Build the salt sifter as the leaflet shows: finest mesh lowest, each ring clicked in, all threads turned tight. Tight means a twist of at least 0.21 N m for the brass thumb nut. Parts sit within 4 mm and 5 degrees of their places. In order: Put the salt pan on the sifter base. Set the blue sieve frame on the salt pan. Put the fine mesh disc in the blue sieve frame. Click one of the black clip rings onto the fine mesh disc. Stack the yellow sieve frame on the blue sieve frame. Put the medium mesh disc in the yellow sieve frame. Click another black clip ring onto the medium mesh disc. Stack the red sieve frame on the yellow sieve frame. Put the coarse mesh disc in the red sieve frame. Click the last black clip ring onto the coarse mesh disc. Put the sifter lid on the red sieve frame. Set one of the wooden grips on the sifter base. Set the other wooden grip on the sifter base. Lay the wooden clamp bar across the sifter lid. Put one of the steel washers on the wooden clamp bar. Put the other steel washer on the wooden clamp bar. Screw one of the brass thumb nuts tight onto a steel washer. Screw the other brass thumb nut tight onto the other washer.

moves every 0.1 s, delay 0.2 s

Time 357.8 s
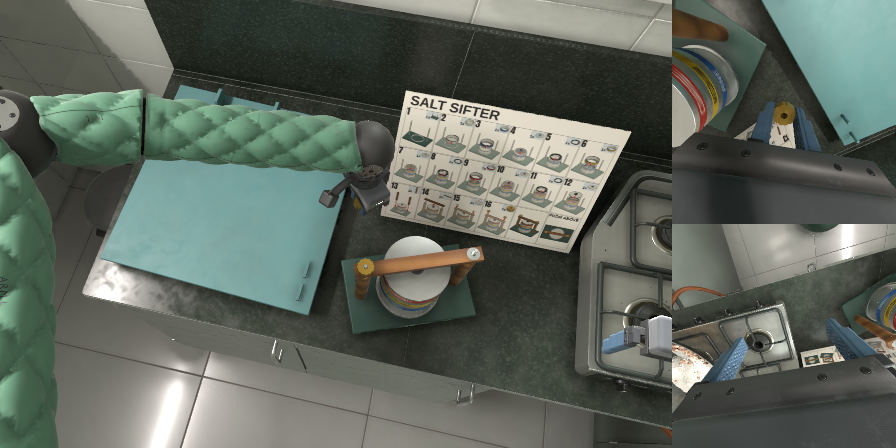C568 R618697277500600500403500524110e680638167 L519733355499600500448499586027e403634334

L541476474500481500500e542494505
L541477474500482500500e544494504
Re500504506 L541479474500482500500e543493502
L541478475500482499500e543492500
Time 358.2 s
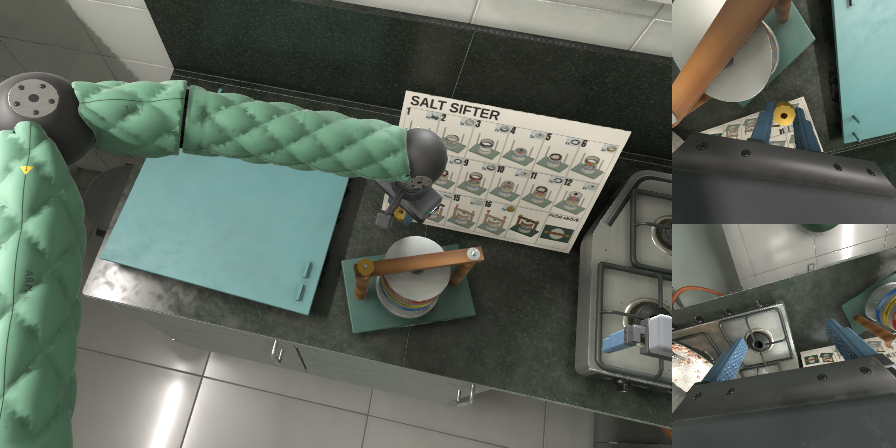C568 R618697277500600500403500524110e680637167 L537723344499600500427499568027e418630335

L540480475500483499500e544494499
L534484478500485499500
L527488483500488499500
L518495488500493500500
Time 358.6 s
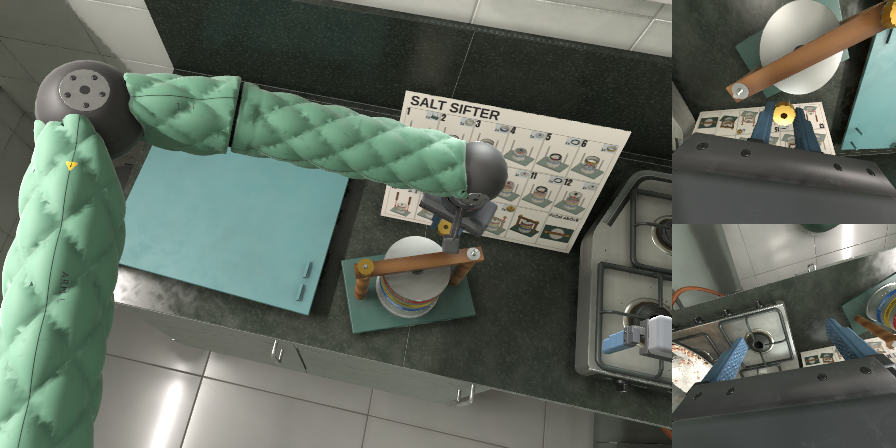C568 R618697277500600500403500524110e680638167 L555715333500600500412499547027e434625335

L510499492500494500500
L504500496500483500500
L500499498500468499500e510499499
L498498499500457499500
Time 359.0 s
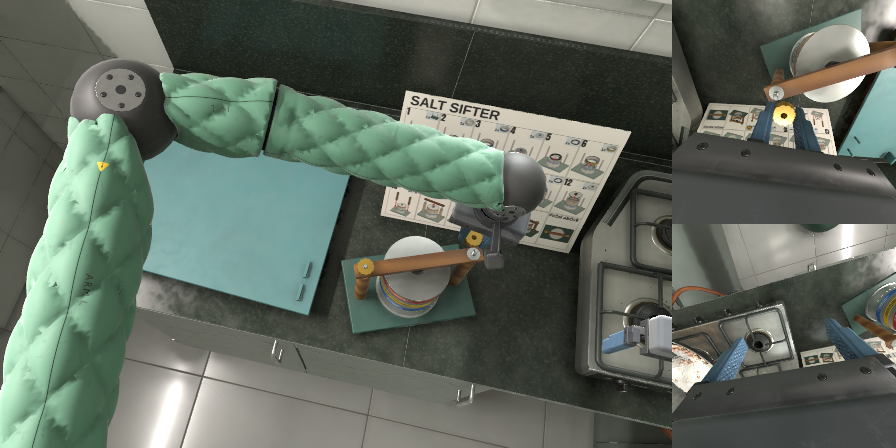C568 R618698277500600500403500524110e680638168 L562714329500600500406500533027e440625335

L498498499500451500500
L499499499500453500500e510499499
L499498500500461500500
L499498500500477500500
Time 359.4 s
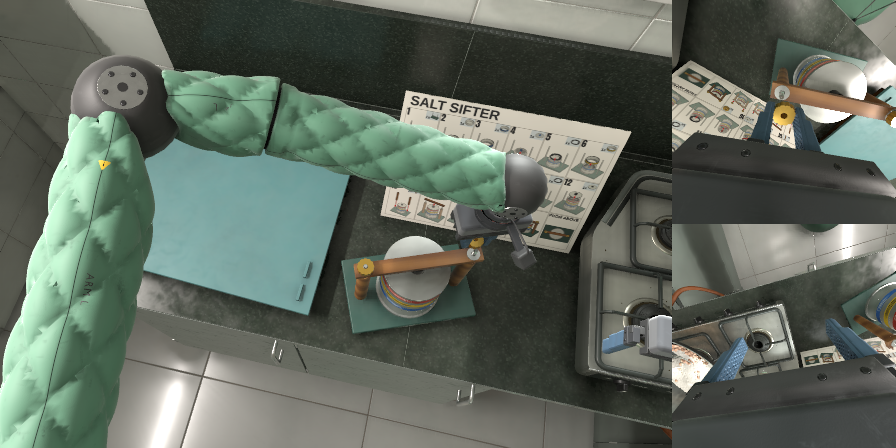C568 R618697277500600500403500524110e680638167 L562714329500600500405500469027e441622334

hold
L498498499
hold
hold
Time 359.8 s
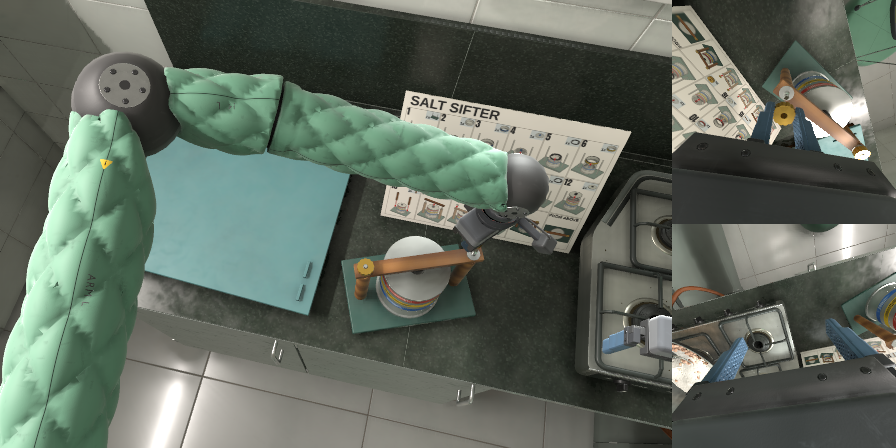C568 R618698277500600500403500524110e680638168 L563714329500600500417500444027e441621334

hold
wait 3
L501501495500499500500
L503505492
L504507492
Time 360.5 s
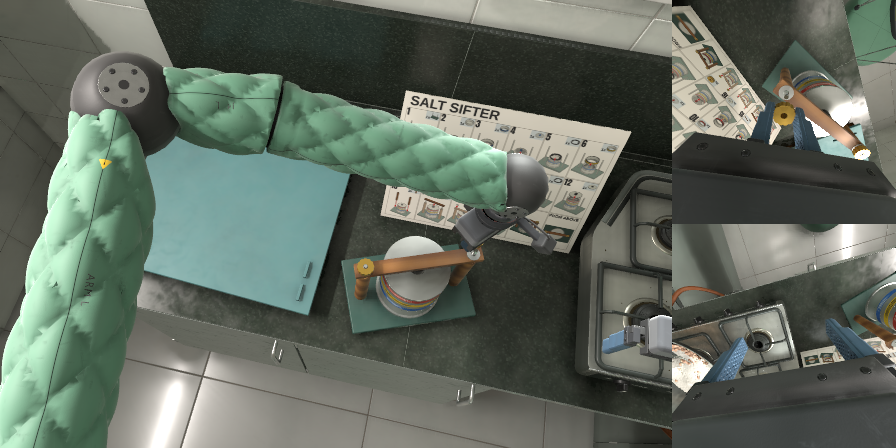C568 R618697277500600500403500524110e680638168 L563714329500600500417500444027e441621334

L502508494500500499500
L500507496
L499506498
L499502499
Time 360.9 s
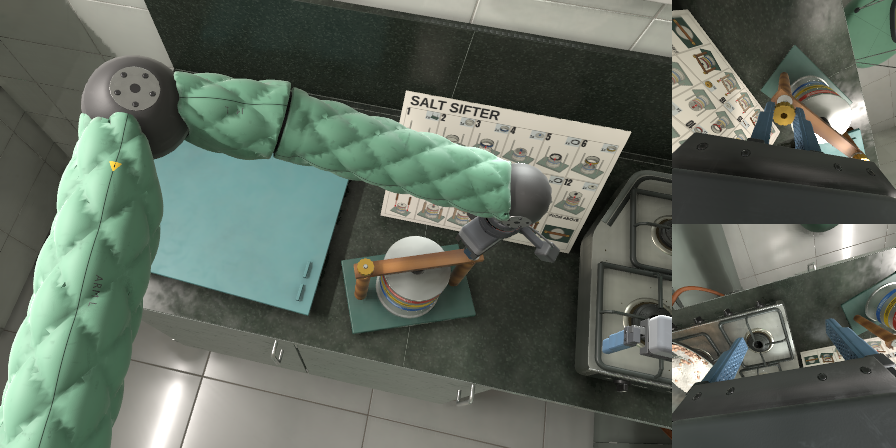C568 R618698277500600500403500524110e680638168 L564718326500600500418500443027e443624334

hold
hold
hold
hold
hold
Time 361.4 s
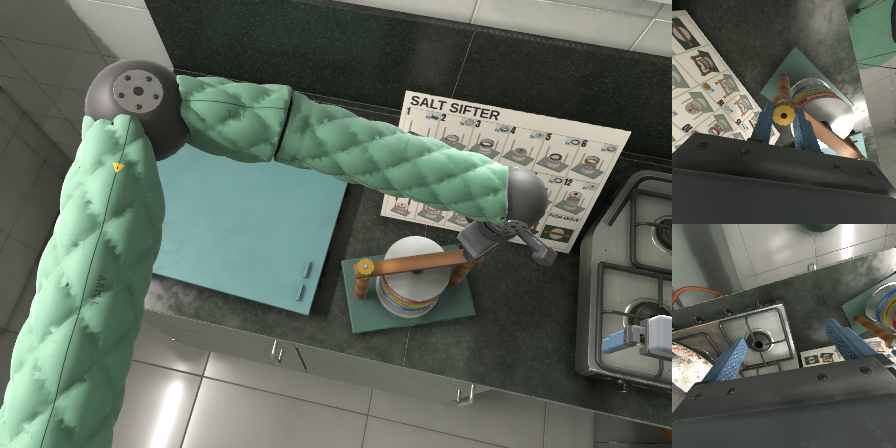C568 R618697277500600500403500524110e680638168 L564719326500600500418500443027e443625334

L499500499
L499502499
L499503499
L499502499500502500500
L498501498500515500500e506505500
L499499498500530500500
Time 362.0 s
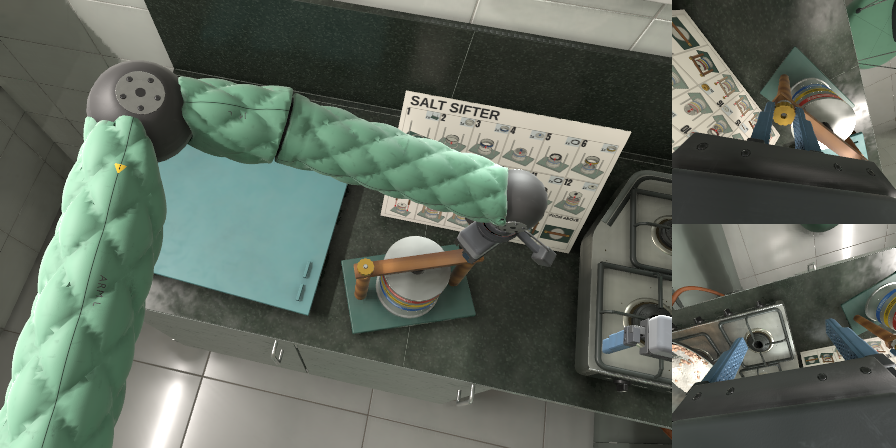C568 R618697277500600500403500524110e680638168 L564721326500600500417500444027e444626334

L499499498500541500500e504511501
L499499498500549499500e503512501
L499499498500552500500
L499499498500554500500e506510500
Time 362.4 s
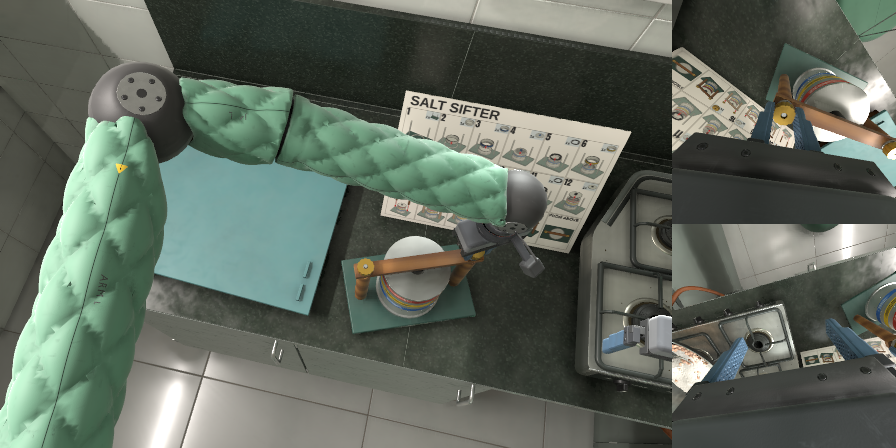C568 R618697277500600500403500524110e680638168 L564721326500600500401500488027e443627335

L499499498500552500500
L499499498500552500500e503511501
L499499498499554500500e503511501
L499499498499554500500
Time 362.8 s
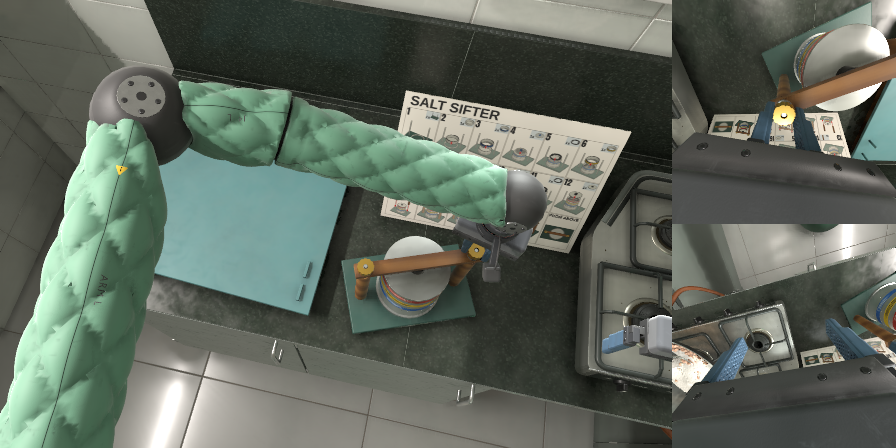C568 R618697277500600500403500524110e680638167 L564721326500600500421500561027e443629335

L499499498500552500500e504509500
L499499498500552500500
L499499498500552500500e505508500
L499499498500553500500
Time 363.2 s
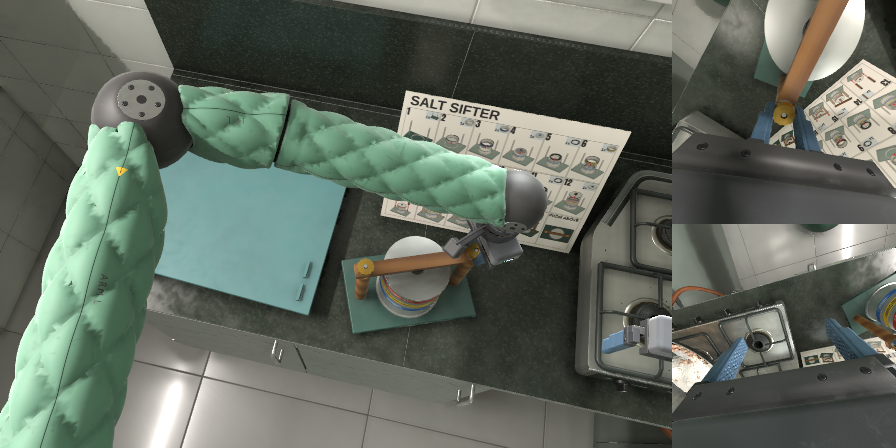C568 R618698277500600500403500524110e680638167 L564721326500600500489500599027e442631335

L499499498500553500500e505508500
L499499498500554500500
L499499498500552500500e505508500
L499499498500553500500
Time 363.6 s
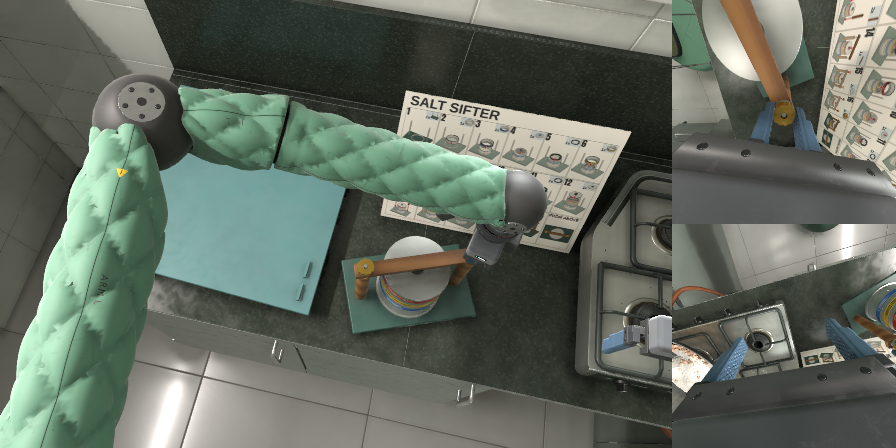C568 R618698277500600500403500524110e680638167 L564721326500600500563500578027e442632335

L499499498500552500500e505508500
L499499498500553500500
L499499498500553500500e504507500
L499499498500552500500
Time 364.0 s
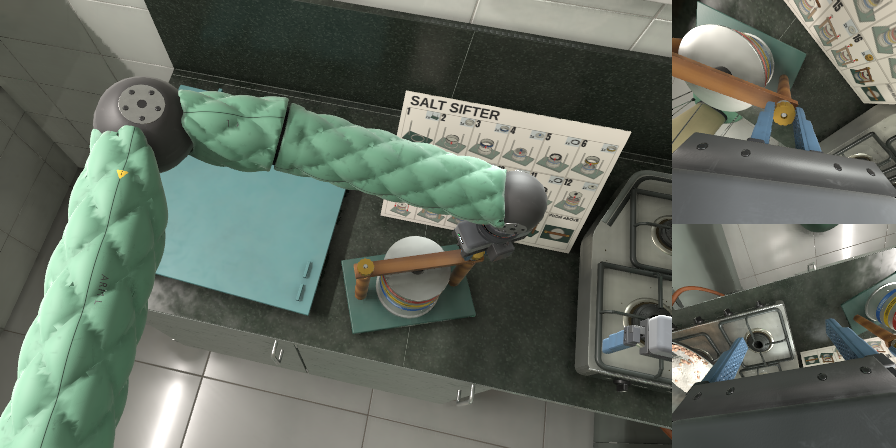C568 R618697277500600500403500524110e680638167 L564721326500600501599500510027e442634335

L499499498500553500500e504506500
L499499498500553500500
L499499498500552500500e505507500
Re500502506 L499499498500551500500
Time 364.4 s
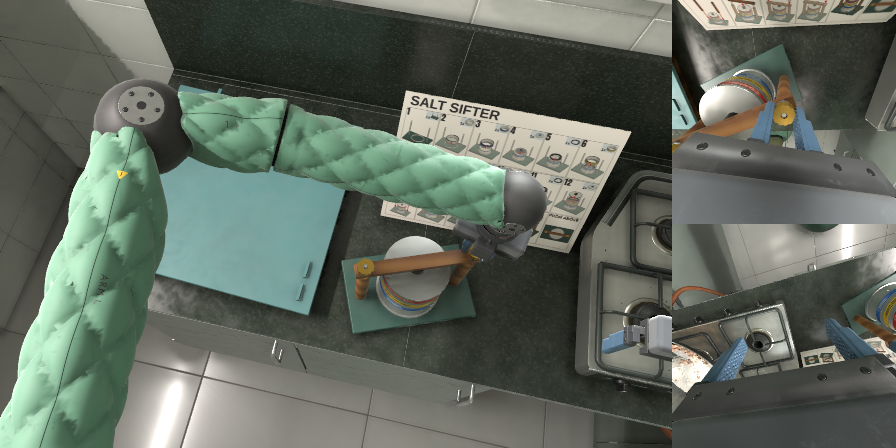C568 R618697277500600500403500524110e680638167 L564721326500600501578500437027e441635335

L499498498500547500500e507504499
Re500503506 L499499498500538500512
L499499498500523500500
hold
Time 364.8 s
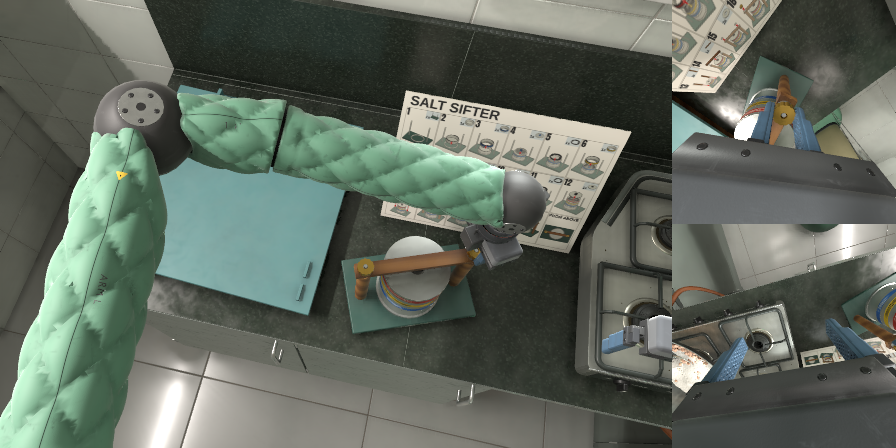C568 R618698277500600500403500524110e680639167 L564721326500600500517500402027e441635335

hold
L498498500500497500500
L498498500500484500500
L498499500500469500500
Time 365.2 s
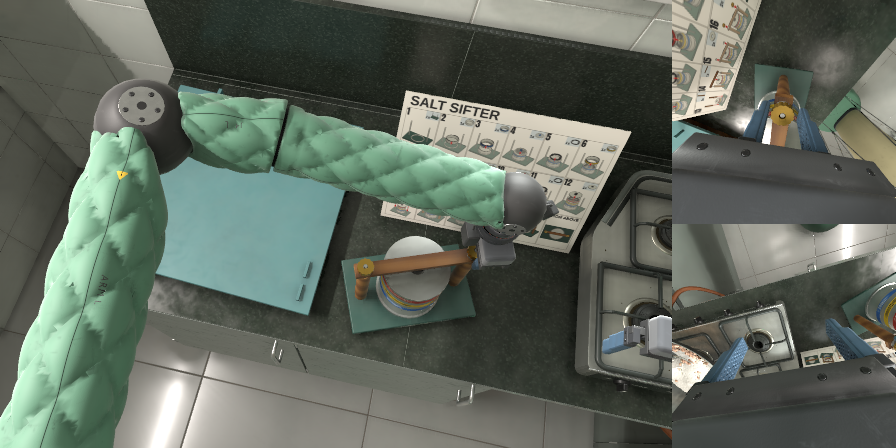C568 R618697277500600500403500524110e680638167 L565721326500600500505500400039e441635335

L498499500500456500500
L498498499500449500500e508502499
Re500500505 L499498499500446500500
L499498499500446500500
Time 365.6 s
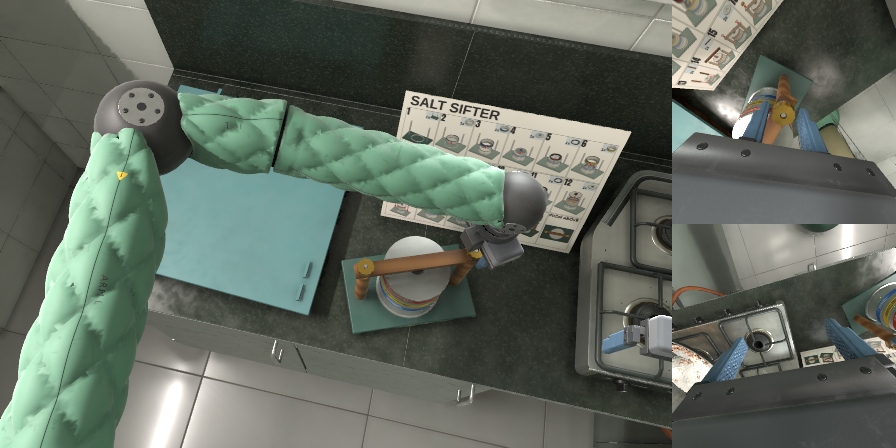C568 R618697277500600500403500524110e680639168 L564721326500600500553500415039e441635335

L499498499500446500500
L498500499500446500500e505506500
Re500500506 L499498499500446500500e508500499
L499498499500446500500
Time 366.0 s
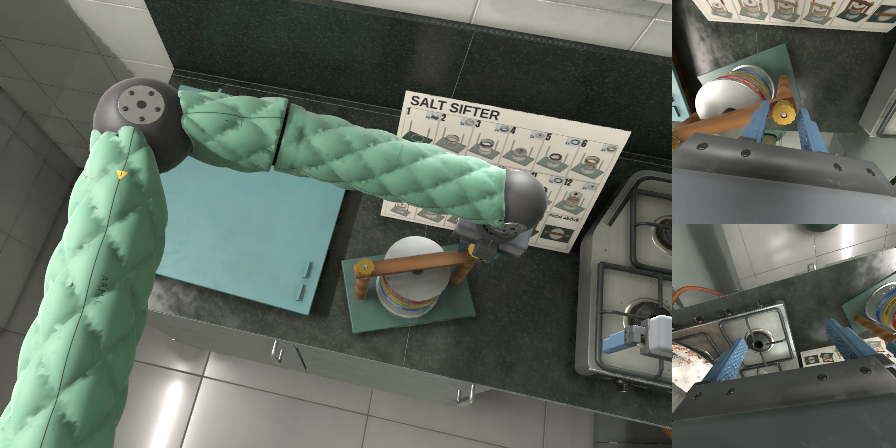C568 R618698277500600500403500524110e680638168 L564721326500600500598500480039e441634335

L499499499500445500500e508502499
L499497499500446500500
L498498499500446500500e508500499
L498499499500446500500
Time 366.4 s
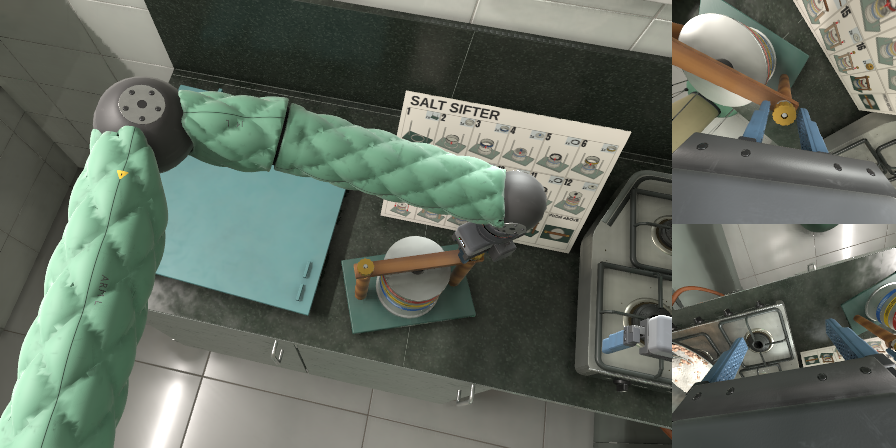C568 R618697277500600500403500524110e680638168 L564721326500600500581500558039e442633335

L499498499500445500500
L499499499500445500500e507503500
L498499499500446500500
L498498499500446500500e507498499
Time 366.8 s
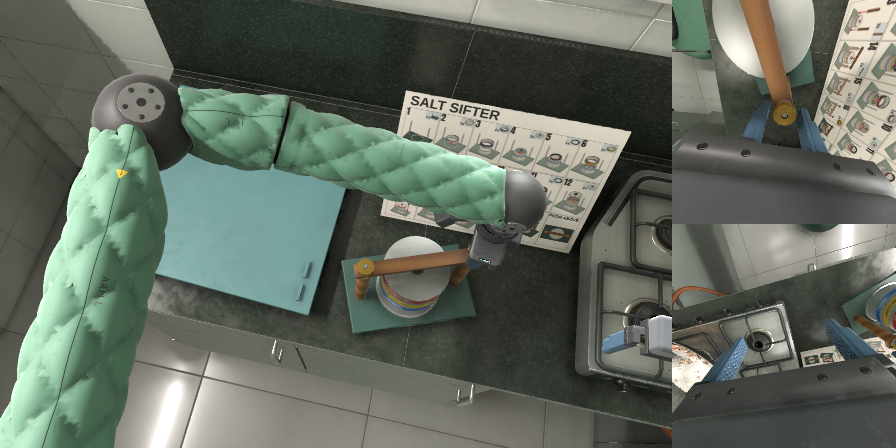C568 R618697277500600500403500524110e680638168 L564721326500600500514500599039e442632335

L499499499500447500500
L500497499500445500500e507499499
L499498499500446500500
L498498499500447500500e508499499
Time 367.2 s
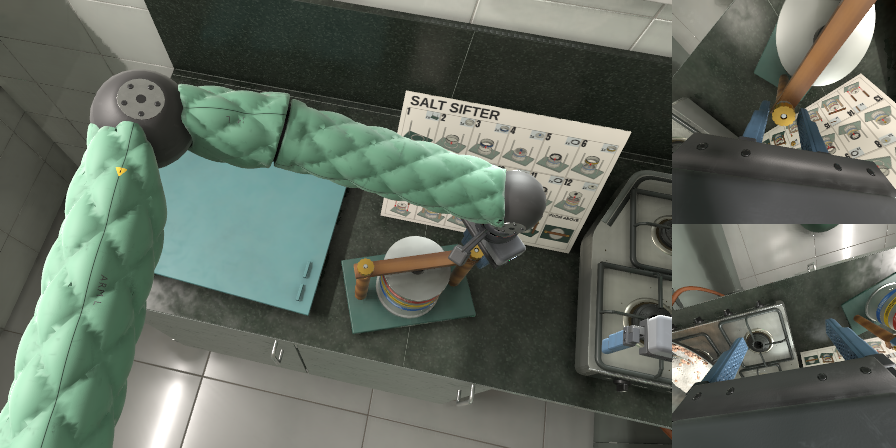C568 R618697277500600500403500524110e680638168 L564721326500600500437500578039e443629335

L498499499500445500500
L499498499500446500500e507499499
L499499499500446500500
L499498499500446500500e507499499
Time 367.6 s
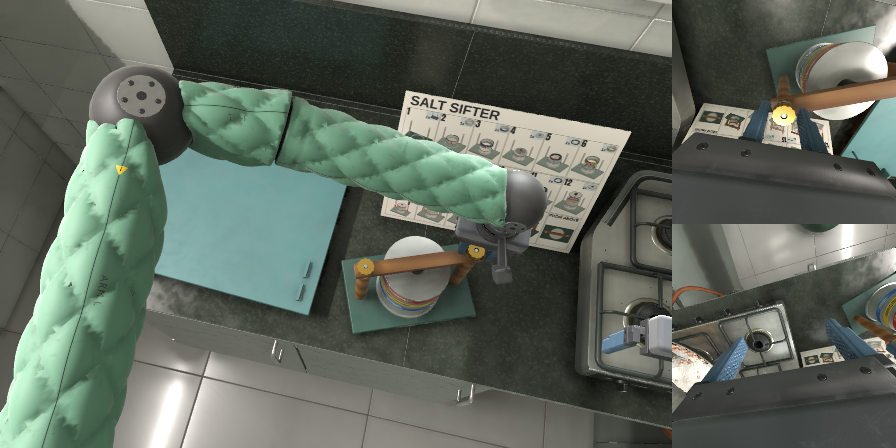C568 R618697277500600500403500524110e680638168 L564721326500600500400500508039e443627334

L498499499500446500500
L499498499501448500500e507499499
L499498499501452500500
L499498499500460500500e507499499
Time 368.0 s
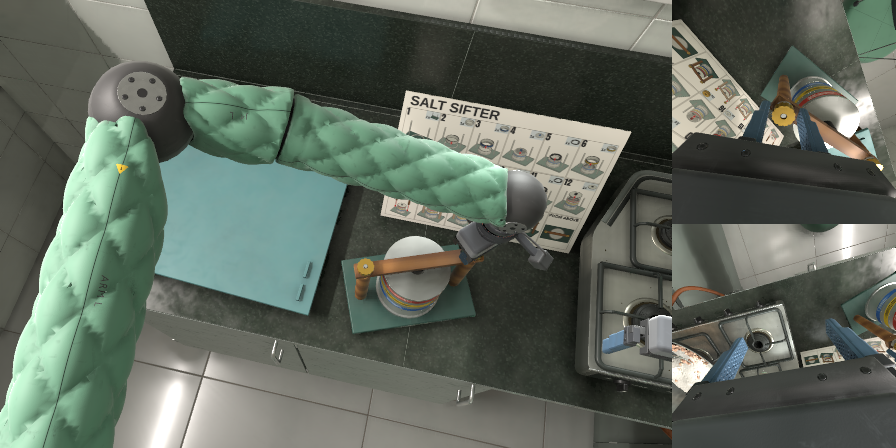C568 R618697277500600500403500524110e680638168 L564721326500600500425500434039e444625334

L498499500500477499500
hold
L498499499500499500500
hold
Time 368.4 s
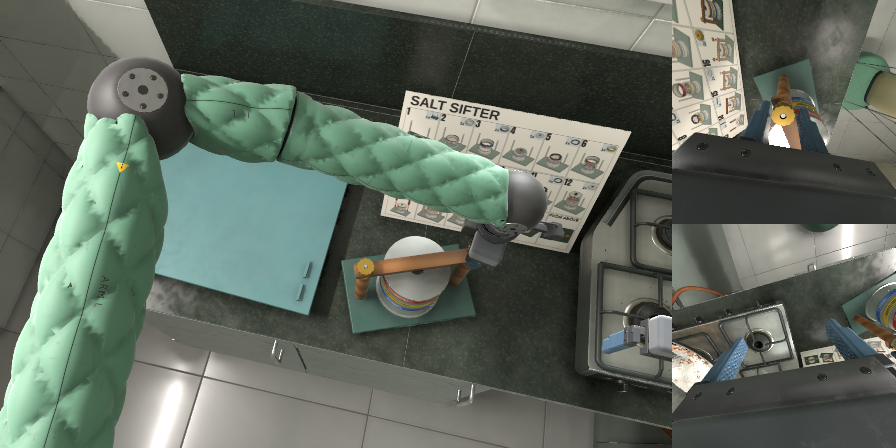C568 R618697277500600500403500524110e680638168 L564721326500600500463500407039e444623334

L499498499500503500461
L499498499500516500500
L499499499500531500500e504510501
L498499499500544500500
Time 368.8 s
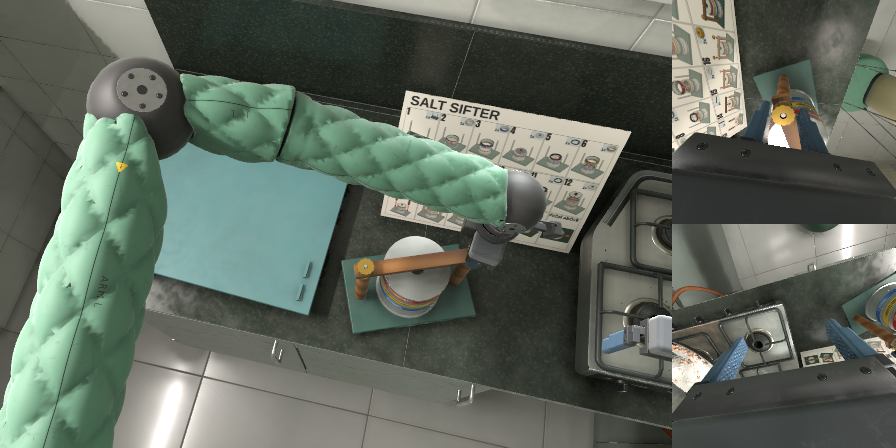C568 R618697277500600500403500524110e680638168 L564721326500600500459500409039e444624334

L498499499500550500500e503511501
L498499499500553500500
L498499499500554500500e505509500
L499499499500553500500
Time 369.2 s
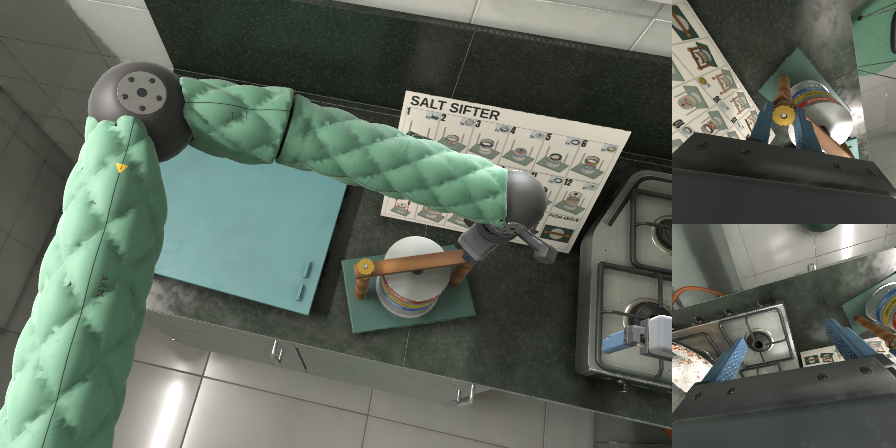C568 R618698277500600500403500524110e680638168 L564721326500600500411500454029e443627334

L499499499500555500500e504512501
L499499499500556500500e504511501
L499499499500554500500
L499499499500554500500e505508500
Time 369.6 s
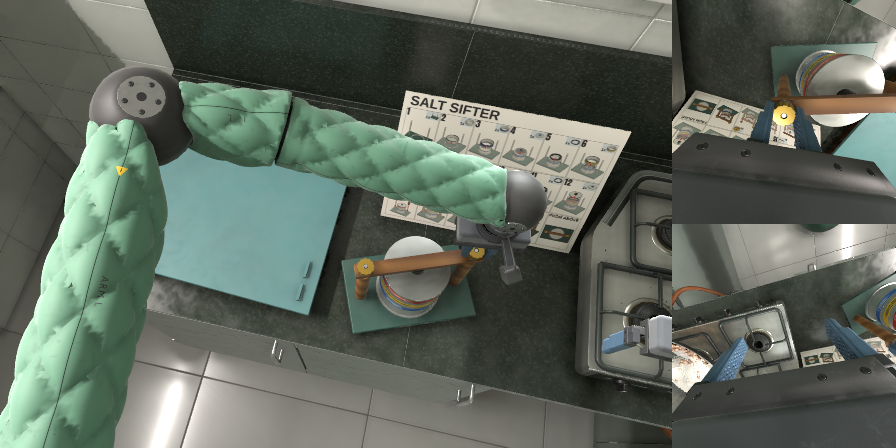C568 R618697277500600500403500524110e680638168 L564721326500600500405500533027e443629335

L499499499500555500500
L499499499500555500500e506508500
L499499499500555500500
L499499499500555500500e506508500
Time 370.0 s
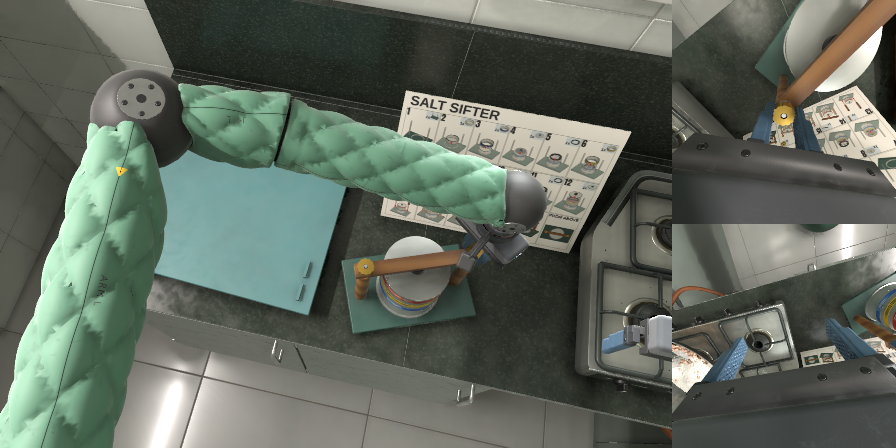C568 R618698277500600500403500524110e680638168 L564721326500600500459500591027e442630335

L499499499500554500500
L499499498500554500500e506509500
L499499498500555500500
L499499498500554500500e505508500
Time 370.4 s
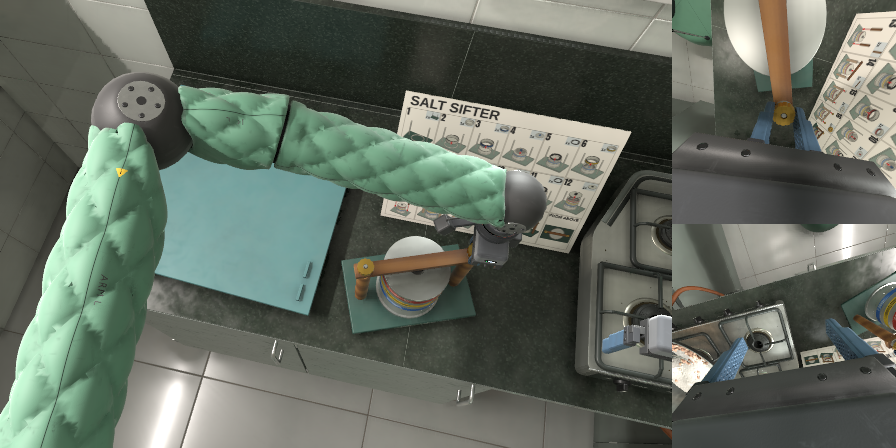C568 R618697277500600500403500524110e680638168 L564721326500600500538500592027e442632335

L499499498500553500500
L499499498500555500500e505508500
L499499498500555500500
L499499498500554500500e505507500
